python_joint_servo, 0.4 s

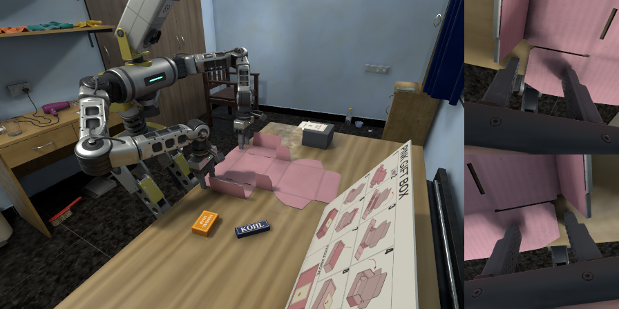R joints 64 43 -79 108 73 -84 64, 404 -145 15, 0 9 -100, -2 -100 -9, 50. L joints 96 42 -120 108 89 -60 63, 408 162 15, 0 -9 -100, -1 -100 9, 50. Torso joints 358. Base. Camera 835 -734 528, -42 76 -49, 89 45 -6
right.servo_j([1.122, 0.759, -1.385, 1.893, 1.265, -1.470, 1.123])
right.gripper.move(0.050)
left.servo_j([1.683, 0.732, -2.086, 1.881, 1.561, -1.048, 1.104])
left.gripper.move(0.050)
torso.move(0.358)
base.move(0.000, 0.000, 0.000)

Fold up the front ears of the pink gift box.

right.servo_j([1.125, 0.719, -1.388, 1.882, 1.253, -1.481, 1.152])
left.servo_j([1.674, 0.697, -2.075, 1.874, 1.557, -1.049, 1.135])
